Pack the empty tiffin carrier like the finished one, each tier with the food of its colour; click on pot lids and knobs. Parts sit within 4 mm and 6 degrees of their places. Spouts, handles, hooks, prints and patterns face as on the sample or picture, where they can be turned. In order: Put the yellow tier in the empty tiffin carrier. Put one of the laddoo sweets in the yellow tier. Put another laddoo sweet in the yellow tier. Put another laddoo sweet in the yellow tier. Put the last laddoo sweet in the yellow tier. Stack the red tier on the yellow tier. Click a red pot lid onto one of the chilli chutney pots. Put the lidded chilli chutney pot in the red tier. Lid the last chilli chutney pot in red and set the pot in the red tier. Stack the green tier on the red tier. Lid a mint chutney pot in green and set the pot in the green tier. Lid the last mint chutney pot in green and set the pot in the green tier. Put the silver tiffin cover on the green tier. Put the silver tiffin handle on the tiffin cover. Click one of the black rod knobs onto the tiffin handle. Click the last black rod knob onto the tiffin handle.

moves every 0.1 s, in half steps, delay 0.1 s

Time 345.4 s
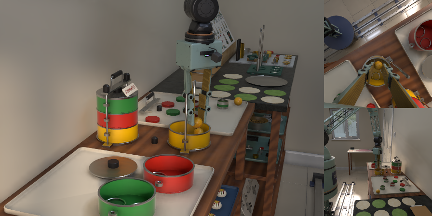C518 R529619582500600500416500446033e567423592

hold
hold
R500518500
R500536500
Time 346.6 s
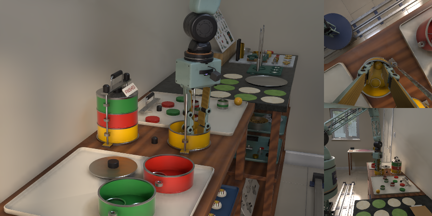C518 R529633582500600500416500446033e559434590

hold
R500502500500500500506
hold
hold
hold
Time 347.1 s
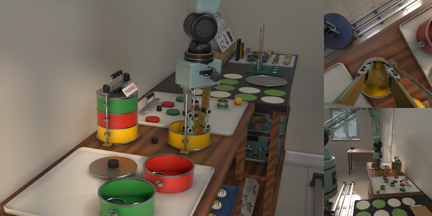C518 R529634582500600500416500446039e558435590

hold
hold
R500480500
R500462500
R500448500
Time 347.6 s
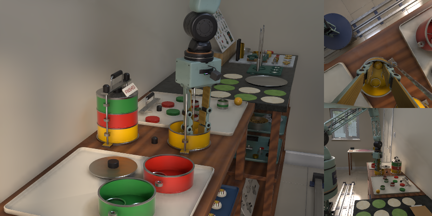C518 R529630582500600500416500446039e561432590

R501450503
R510462517
R521476536
R537490560
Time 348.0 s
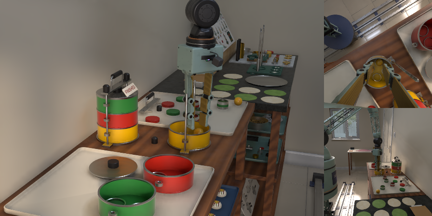C518 R531622585500600500416500446039e566424594

R547492576
R554494590
R555498594
R554500596
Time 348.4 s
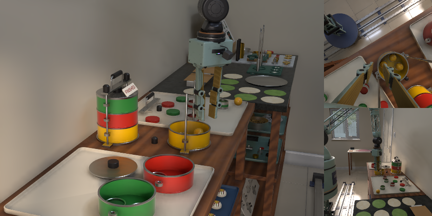C518 R542620603499600499416499446039e567420607

R554502596503502499509
R554502596
R554504596
R551502597
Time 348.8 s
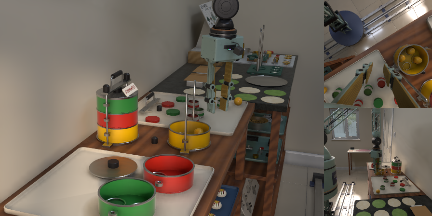C518 R553621623498600500416499446048e567419623

R549502598
R546500599
R543500600502502496500
R542502602
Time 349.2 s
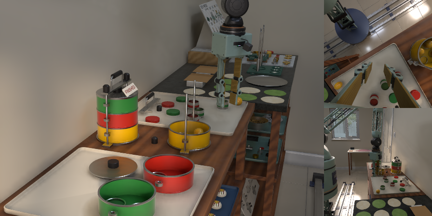C518 R563621643499600499416499446048e569419643

R544502603
R544504603
R542504602
R541506601
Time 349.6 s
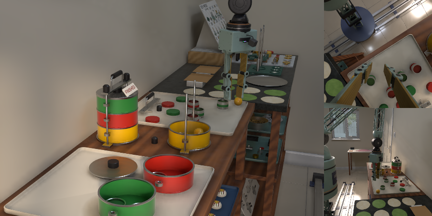C518 R572621662500600499415499448048e573419660

R537506599
R534506596
R527508586503498499500
R519510565
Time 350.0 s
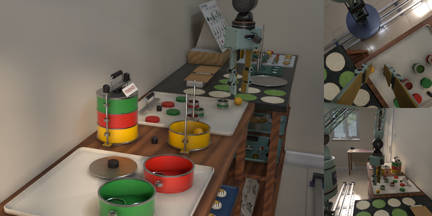C518 R580623685500600499414500448048e583420685

R509512543
R502508521502498501500
R499504506
hold
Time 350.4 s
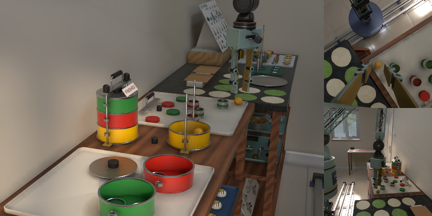C518 R582624691500600499415500448048e584422690

hold
hold
hold
hold
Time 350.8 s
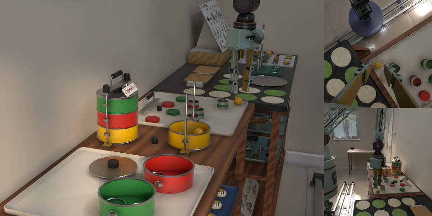C518 R582624691500600500415500448048e584422690

R500512500
R500526500
R498538499
R498540499
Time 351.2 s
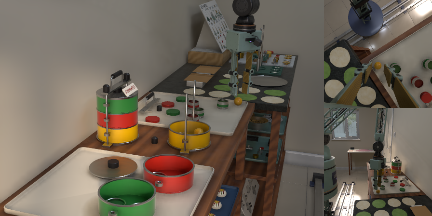C518 R582628691500600500415500448048e582424691

R500534500
R500528500500500500484
R500516500
hold
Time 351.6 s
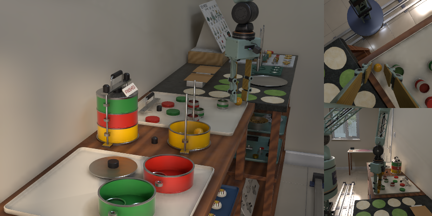C518 R581635691500600500415500448038e577432694

hold
R500500500502500501497
hold
hold
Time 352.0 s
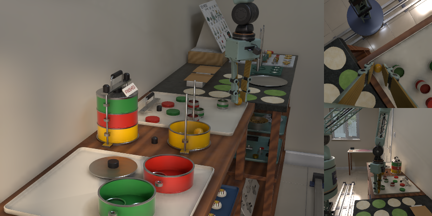C518 R581635691500600500415500448033e577432694

hold
R500480500
R500456500
R500434500
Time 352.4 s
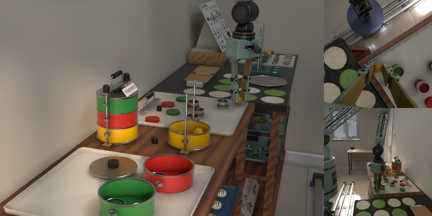C518 R581632691500600500415500448033e577431693

R501428498
R500436491
R499452478
R497468448
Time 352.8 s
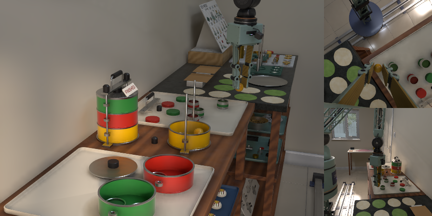C518 R581618689499600501415500448033e588415685

R496476420
R491480397498498499500
R483486390
R479490388
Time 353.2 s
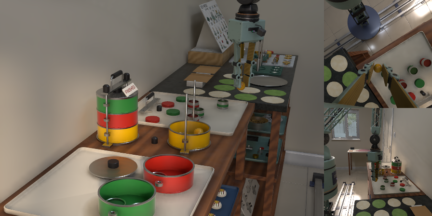C518 R580614673500600501415500447033e585411672

R473492388
R469496388
R468498390
R462500393
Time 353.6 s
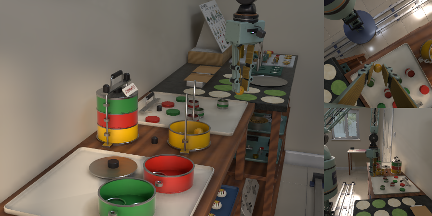C518 R573612646500600501416501446033e578409644

R456502397499500502500
R449504399
R443506402
R432504407
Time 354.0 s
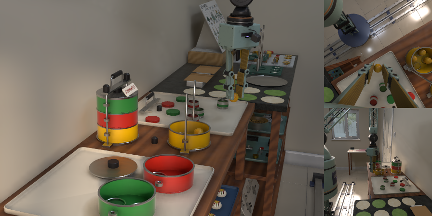C518 R565612627500600500416500446033e576410629

R426504410500498500500
R416504413
R411508419
R404510429
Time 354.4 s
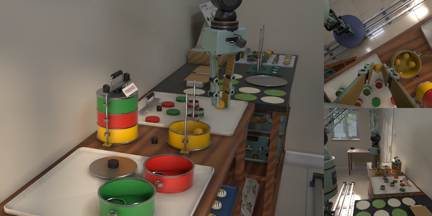C518 R547614607501600502416502446033e572414609

R400512440
R399516456
R404516469
R424516484
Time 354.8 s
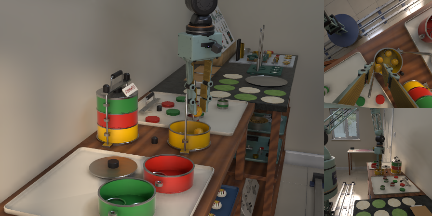C518 R529616597502600501416502446033e568419603

R445516495
R473512501
R490504502
hold
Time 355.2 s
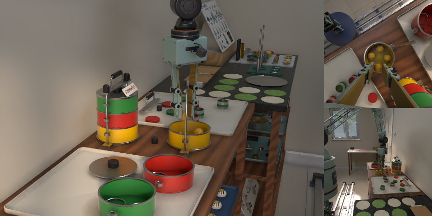C518 R520618596501600500416501445033e563425603

hold
R499502502
hold
hold
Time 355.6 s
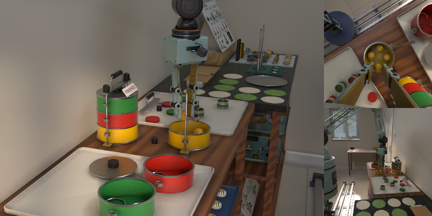C518 R520618596500600500416500446033e564424603

hold
R500516500
R498534499
R498550499
R500550500
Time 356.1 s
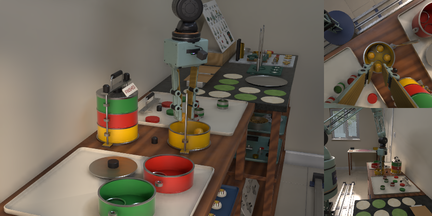C518 R520623596500600500416500446033e560429603

R500542500
R500530500
R502520501
R500516500
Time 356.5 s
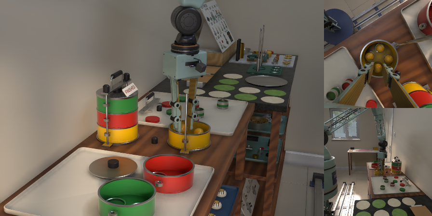C518 R520631596501600500416500446033e556435602

R500512500
hold
hold
hold
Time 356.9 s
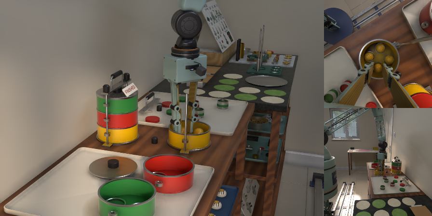C518 R520633596500600500416500446033e555436602

R500500500500500500506
hold
hold
hold
hold
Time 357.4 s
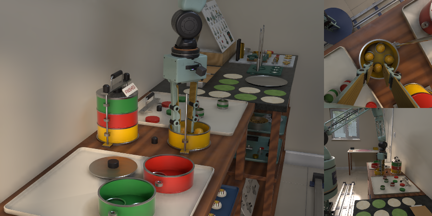C518 R520633596500600500416500446039e555436602

hold
R500482500
R500460500
R500430500500504500500
R500414496500510500500
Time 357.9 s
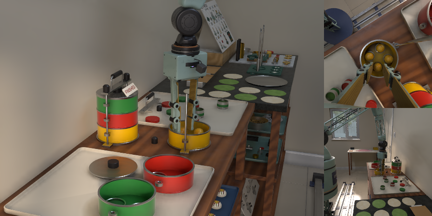C518 R520627596500600500416500446039e560430603

R502408486500520500500
R503418473501530498500
R504440456501534498500
R503462438501534498500
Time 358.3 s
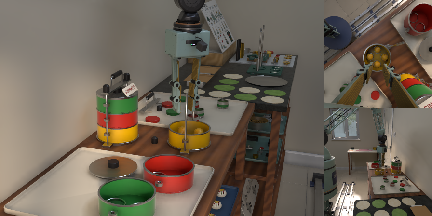C518 R520611593499600500409499457039e569419602

R504484423501534498500
R500500417499536497540
R497514418498536499540
R494520419497536501540
